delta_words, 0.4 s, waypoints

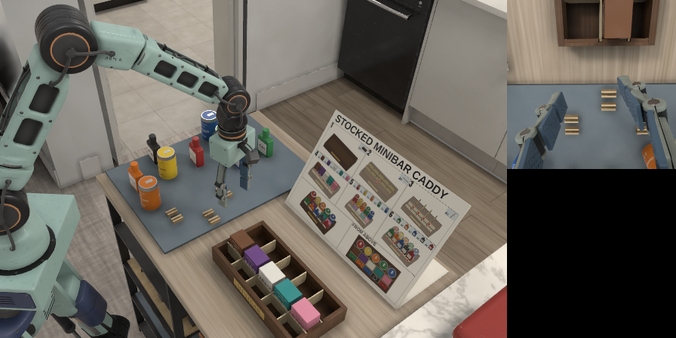R -30 883 894, 2 100 0, -64 1 -77, 69. Base. Camera 1909, 1 67 74, 100 -2 0

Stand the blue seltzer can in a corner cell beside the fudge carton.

R left 29 down 3 away 123 ccw 26 tipright 2 B500500500
